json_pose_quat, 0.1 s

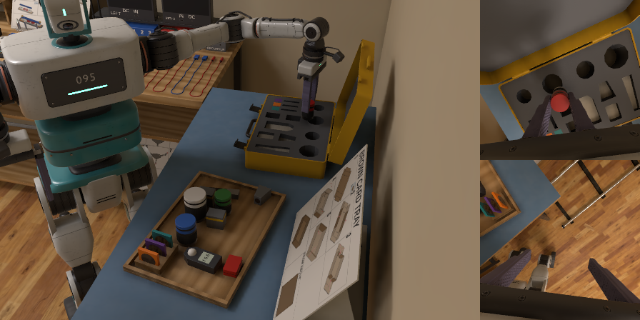R 372 -236 218, 0 0 -100, 0 -100 0, 128. L 199 673 121, 1 -1 -100, 54 -84 1, 37. Base. Camera 1299 -187 934, -70 38 -60, 48 88 0
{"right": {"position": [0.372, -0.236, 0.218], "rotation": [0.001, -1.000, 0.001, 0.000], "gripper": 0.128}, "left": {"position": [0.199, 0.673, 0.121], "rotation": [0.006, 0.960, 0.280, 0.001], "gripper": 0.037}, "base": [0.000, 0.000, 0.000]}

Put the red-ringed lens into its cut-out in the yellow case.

{"right": {"position": [0.372, -0.236, 0.219]}, "left": {"position": [0.164, 0.726, 0.121], "rotation": [0.000, 0.942, 0.334, 0.002], "gripper": 0.027}}
